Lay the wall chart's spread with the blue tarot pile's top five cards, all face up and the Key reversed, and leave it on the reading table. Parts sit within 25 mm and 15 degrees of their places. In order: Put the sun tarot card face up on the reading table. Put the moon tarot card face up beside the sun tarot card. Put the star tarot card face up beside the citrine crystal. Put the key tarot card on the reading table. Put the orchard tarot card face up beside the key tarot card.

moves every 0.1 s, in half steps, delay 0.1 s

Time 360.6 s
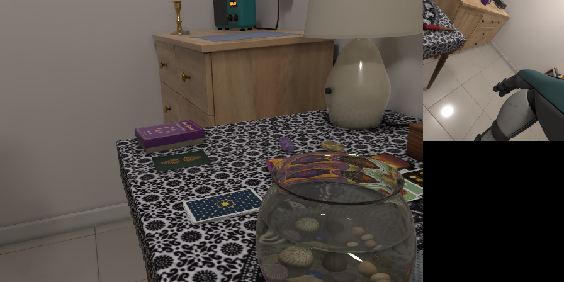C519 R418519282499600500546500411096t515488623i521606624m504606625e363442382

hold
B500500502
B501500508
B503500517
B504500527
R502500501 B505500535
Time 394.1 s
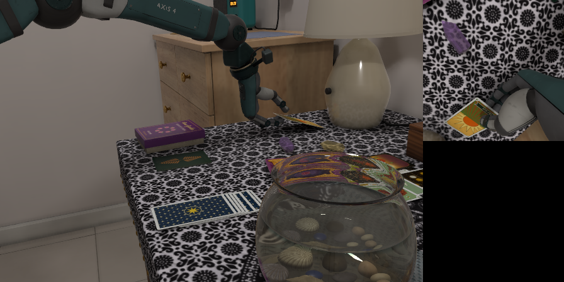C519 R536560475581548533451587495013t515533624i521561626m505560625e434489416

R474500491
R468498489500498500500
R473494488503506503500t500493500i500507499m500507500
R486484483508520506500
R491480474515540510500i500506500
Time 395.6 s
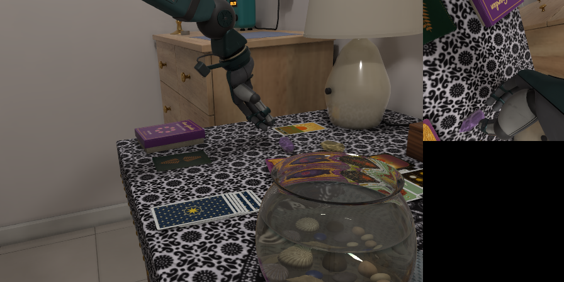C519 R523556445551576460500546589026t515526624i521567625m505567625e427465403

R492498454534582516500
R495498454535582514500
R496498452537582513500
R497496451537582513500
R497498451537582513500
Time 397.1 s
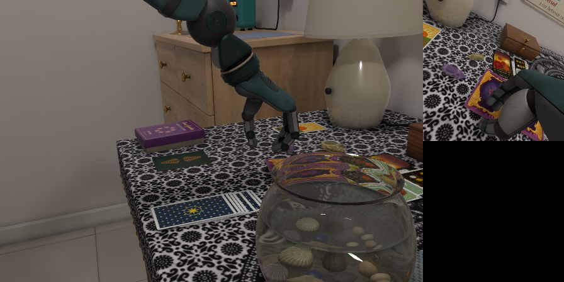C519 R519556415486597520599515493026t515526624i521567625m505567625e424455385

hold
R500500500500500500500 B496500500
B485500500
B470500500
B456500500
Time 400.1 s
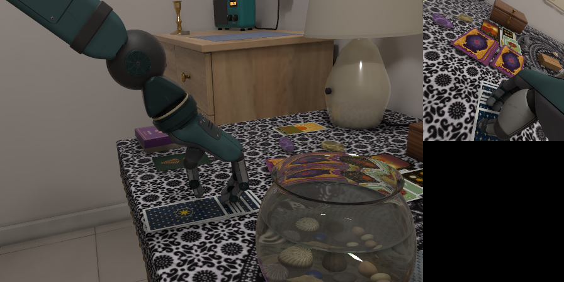C519 R493565387486597520599515493026t515526624i521567625m505567625e402458358

R485500496
R487500497
R488500495
R487500497
R485500496
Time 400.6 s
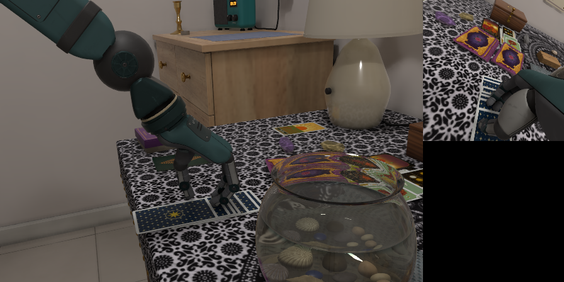C519 R490565386486597520599515493026t515526624i521567625m505567625e400456358

R485500496
R487500497
R487500497
R490500497
R500496500m499501501
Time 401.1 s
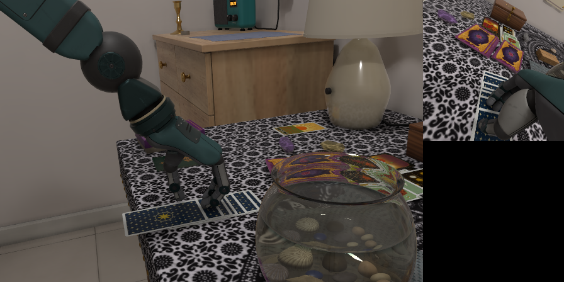C519 R486565385486597520599515493026t515526624i521567625m505567625e398454357

R510494503
R515490504
R515484504
R506478502
R496474499
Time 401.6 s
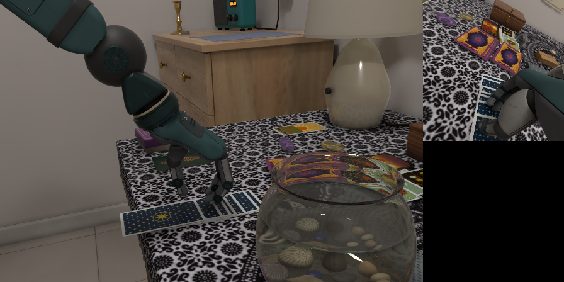C519 R489563386486597520599516493027t515526624i521567625m504568626e398454357

R484476494
R478482492
R483490496
hold
R500500500500500500500
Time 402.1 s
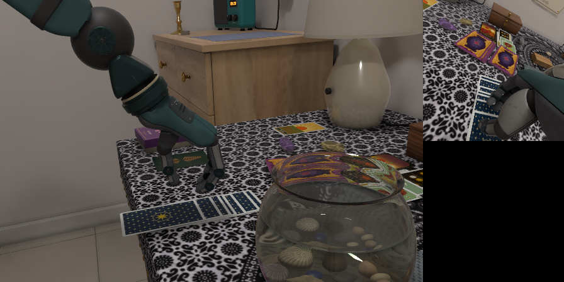C519 R485558385487597520599515493027t515526624i521567625m504568626e394450356

hold
R497500497500500497500
R475496489499494489500
R453494478497488476500
R434494470495484459500
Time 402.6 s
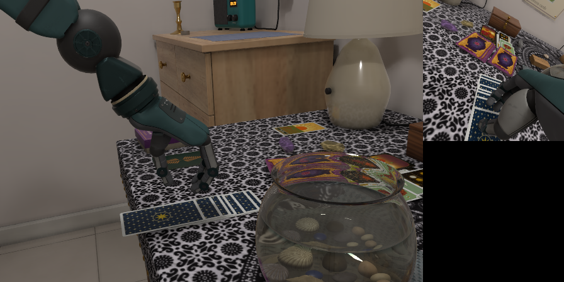C519 R480557382495598518600506497027t515526624i521567625m504568626e389447355

R425500468493482450500
R427506472492484444500
R436512477494486442500
R446520480495490441500
R455526485497494442500
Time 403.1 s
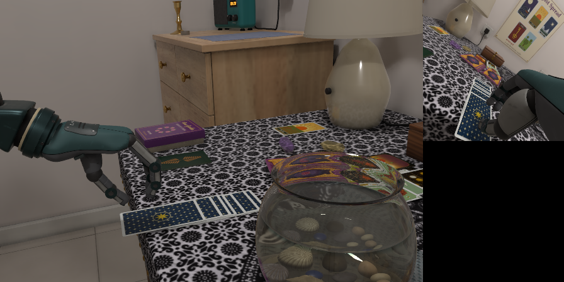C519 R464558375542589515589456511027t515526624i521567625m504568626e384443353

R465534489499496442500
R475540492501498443500
R490542499502498452500
R505540504503498463500
R516528506502500479500
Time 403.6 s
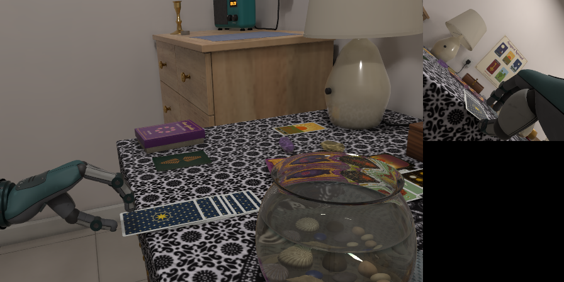C519 R461566373577561517560421513027t515526624i521567625m504568626e410468358

R520512507t500504500i500495500m501494500
R518502507
R513500506t500504500i500495500m500494499
R507502504500500500500t500504500i500494500m500494499
Ri500495500m500494500
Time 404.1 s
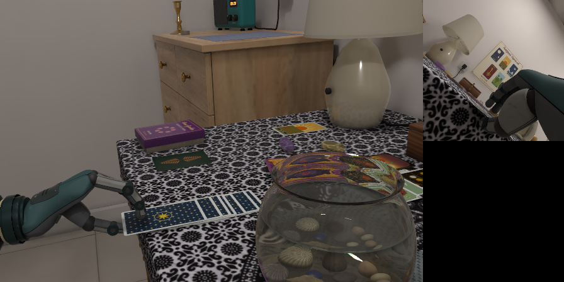C519 R465568375579559517557419513016t515530624i521561626m504561625e412471359

R500500500t500504500i500494500
Rt500504500i500494500m500495500
Rt500504500i500494500m500494500
Rt500504500i500494500
R500498500t500501500i500497500m500498500
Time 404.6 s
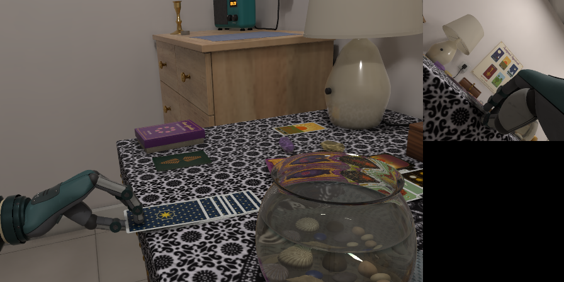C519 R465568375579559517557419513004t515535625i521554626m504553626e412471359

R502488501t500504498i500497498
R503474500t501508497i499495497m500498498
R506458502t501512496i499495497m500497498
R510446503i499497498m500498498
R515436504t501511497i500496498m500497499
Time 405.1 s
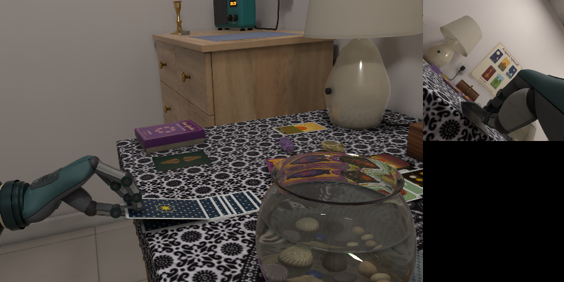C519 R466559375579559517557419513000t515537623i520549625m504551624e406463358

R517434504i500497498
R515436504
R510444503t501509498
R506456502
R502468501
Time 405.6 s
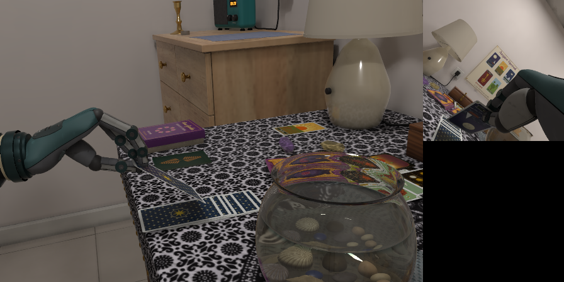C519 R469544376579559517557419513000t515538624i521548625m504551625e393449355

R502482501
R500494500500500500500
hold
R500500500
R502500501497500500500
R500494506482498500500
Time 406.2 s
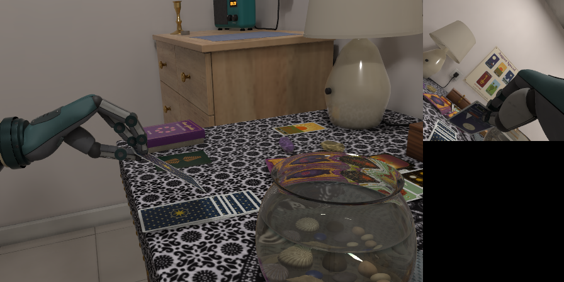C519 R469542376579559517557419513000t515538624i521548625m504551625e391448355

R502488513460496500500
R506484526438490502500
R512482542424484504500
R513482558420476505500
R516486568420472505500i500498499m500496498
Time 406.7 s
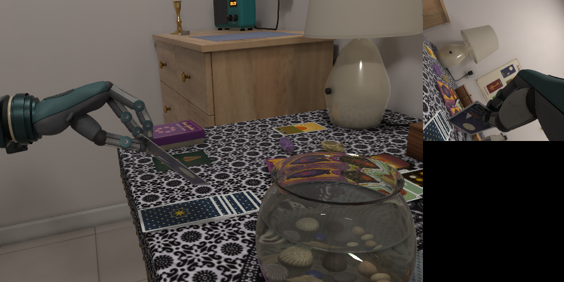C519 R472538382578562494555437555000t515538624i521548625m504551625e379441356

R521490578421466504500
R523492585422462505500
R522494589425458505500
R522496592428456502500
R524500596431452502500
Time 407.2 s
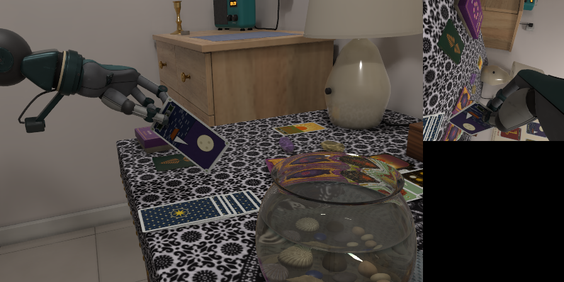C519 R478536402582553477529497596000t515538624i521548625m504551625e376440361

R525502597432450503500
R525502600433446501500
R525504600433444501500
R528506600436442501500
R530508601441440502500
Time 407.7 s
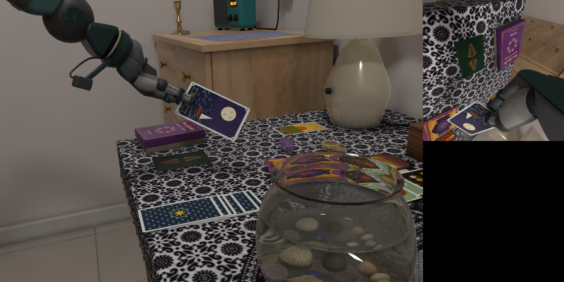C519 R486536428590542490483556581000t515538624i521548625m504551625e385449373

R530512601443438502500
R530514598445436503500
R529518590452440504500
R528524576462448505500
R520530554475462502500
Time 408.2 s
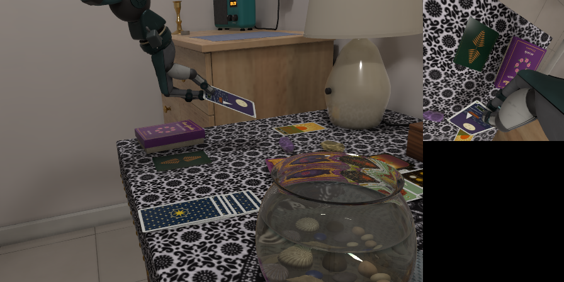C519 R494540455586547520449583524000t515538624i521548625m504551625e398471389

R513532532486476501500
R506518515493488499500
hold
hold
Rt502509497i500499499m501496497
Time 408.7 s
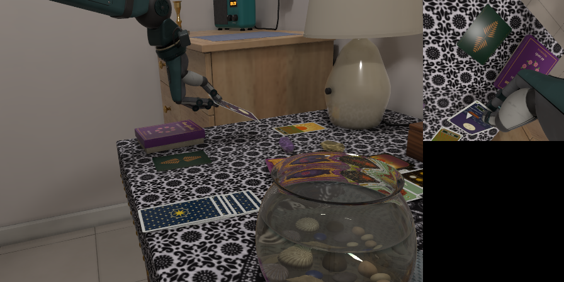C519 R496546461581551528445584507000t515538624i521548625m504551625e401479392

R500500500
B508500500
B522500500
B537500500
B548500500
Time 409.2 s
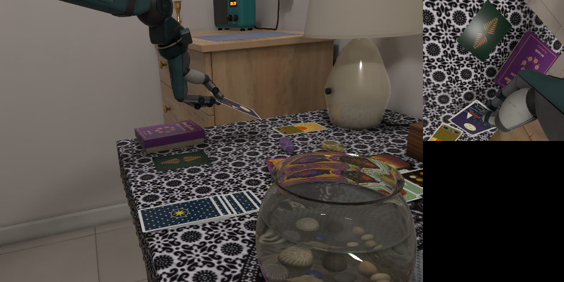C519 R500545466582550528446584507000t515538624i521549625m504551624e406479399

R502500501500500500500 B555500500
B559500500
B557500500
B551500500
B540500500
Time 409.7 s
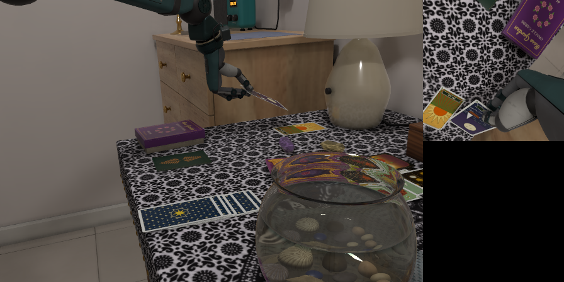C519 R520546488582551528446584507000t515538624i521549625m504551624e426479421

B526500500
B511500500
hold
hold
hold
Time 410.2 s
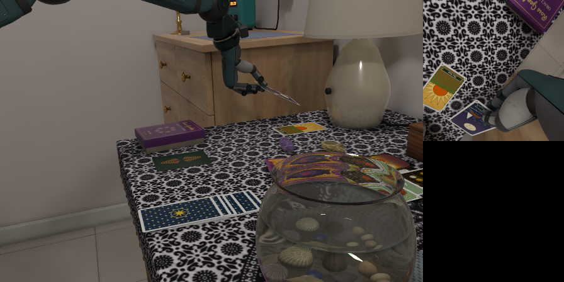C519 R525545495582550528446584507000t515538624i521549625m504551624e430479426

R500502500
hold
hold
hold
R510512503
R520526507500502500500
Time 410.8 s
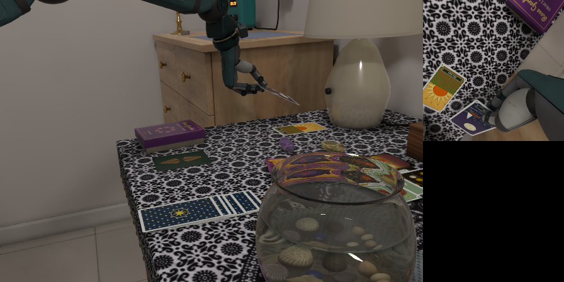C519 R526546495582550528446584507000t515538624i521549625m504551624e431480426

R522538508
R519540508500502500500
R513534503
R507528501
R498522499
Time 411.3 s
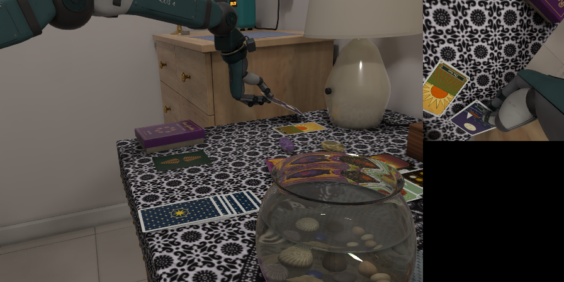C519 R530555497582551527445583508000t515538624i521549625m504551624e435491429

R493520499
hold
hold
R500500500
hold
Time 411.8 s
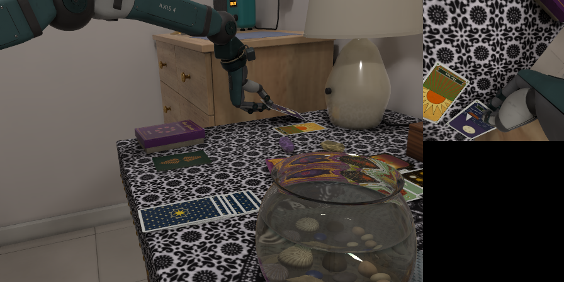C519 R530559496582551527446584508000t515538624i521549625m504551624e434490429

Rt501507498m500497499
Rt500502499i500499500m500499499
Rt500499500i500501501m500501500
Rt500497500i500503501m500503500
Rt500495500i500506501m500505500
R500500500t500493500i500511500m500508501
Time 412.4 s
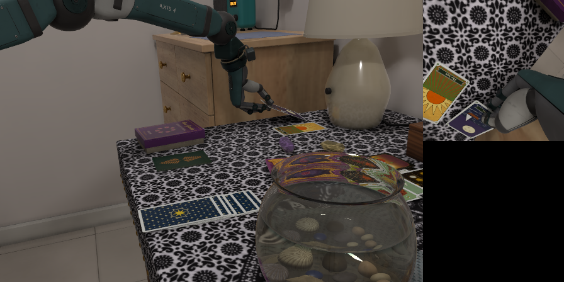C519 R530559496582551527446584508002t515535624i521550626m504554624e434491429

Rt500496500i500513500
Rt500500501i500511500
Rt500502500i500504499
Ri500499500m500501500
R500500500
R500506500
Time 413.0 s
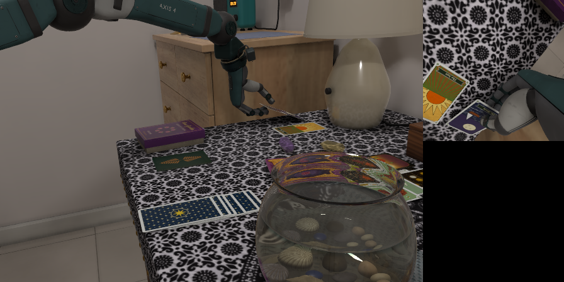C519 R530559496582551527446584508013t515533624i521561626m504560625e434491429

R498512499
R490508497
R478502495
R470500493500498500500
R469498490500500500500t500494500i500506500m500506500
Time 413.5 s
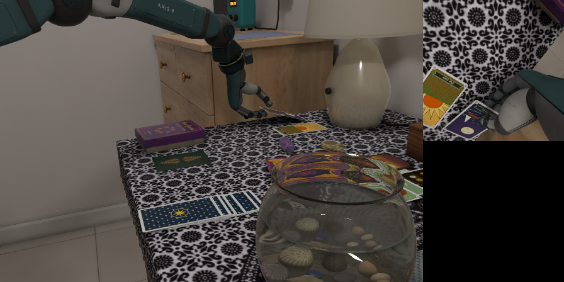C519 R527560496582551527446584508012t515533624i521560626m504561625e432485428

R480488483505512504500t500493500i500507500m500507500
R491480474509528508500
R495480459518548513500
R494486445523564517500
R492488438526574519500
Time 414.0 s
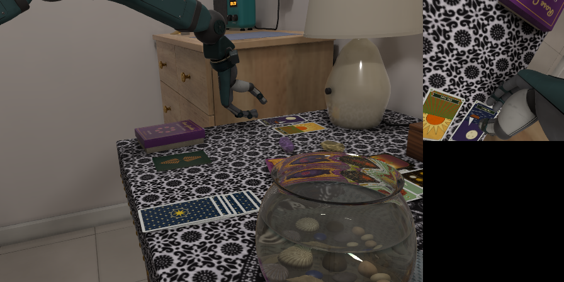C519 R523557487583554511446578531026t515527624i521567626m504567625e430475423

R495492435529578519500
R493494437529580519500
R493496437530580520500
R493496437529580519500
R496496436530578517500
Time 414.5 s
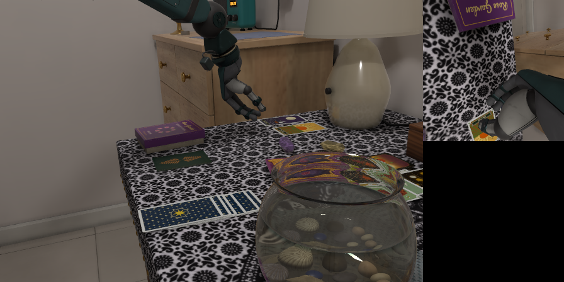C519 R520556469565571471476555580026t515526624i521567626m504568625e429466416

R496496436530580517500
R496498436531580516500
R498498438531580516500
R500496438532580514500
R500498438532578514500
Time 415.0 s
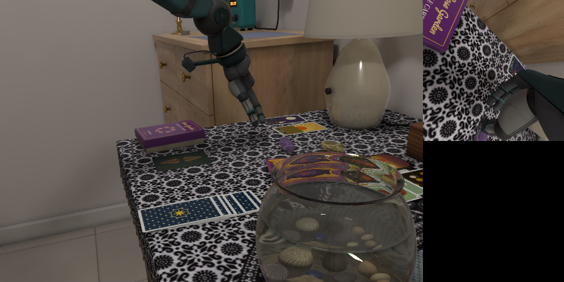C519 R518556451525589461536529589026t515526624i521567626m504568625e428460407

R502498436532578514500
R505496436534578513500
R506498434532578511500
R506498431533578510500
R507498430533578510500
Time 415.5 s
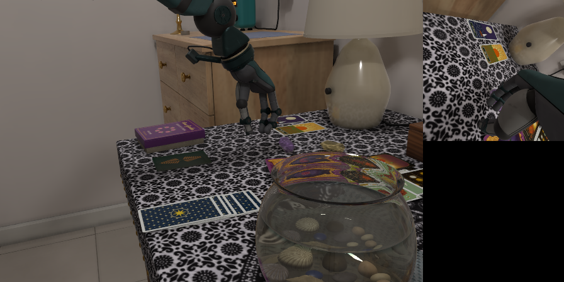C519 R517556435492599485586515548026t515526624i521567626m504568625e427455397

R507498433530570507500
R506502440526560506500
R506502453522548505500
R504502464516536503500
R502502479509518502500
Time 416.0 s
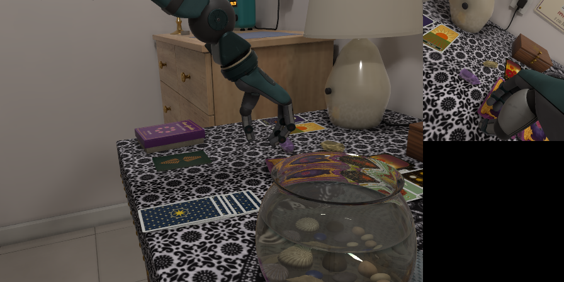C519 R518555422486598517599515498026t515526624i521567626m504568625e426452391

R502502491
R501502496500500500500
R500500497
hold
hold
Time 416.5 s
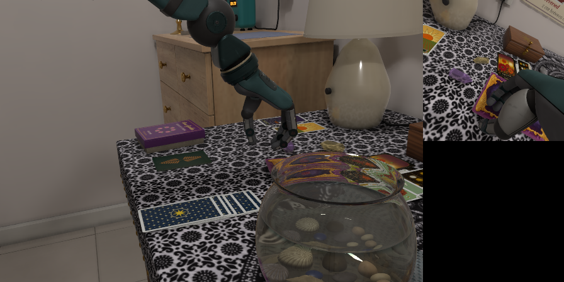C519 R519556420487597520599515493026t515526624i521567626m504568625e426452390

B492500500
B478500500
B464500500
B453500499
B445500499
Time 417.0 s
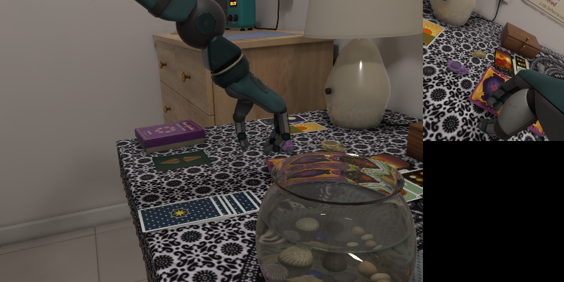C519 R511556411487597520599515493026t515526624i521567626m504568625e416452380

B441500499
B443500500
B449500500
B459500500
B473500499
